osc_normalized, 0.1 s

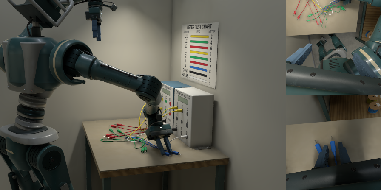R 337 -476 16, -28 -64 -72, -91 40 0, 26. L 256 -131 507, -8 -12 -99, -76 -63 14, 110. Base. Camera -770 -1243 520, 76 62 -19, 63 -77 1

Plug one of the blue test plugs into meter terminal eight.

[-0.003, 0.000, 0.000, 0.000, 0.000, 0.000, 1.00, 0.000, 0.000, 0.000, 0.000, 0.000, 0.000, -1.00, 0.000, 0.000, 0.000]
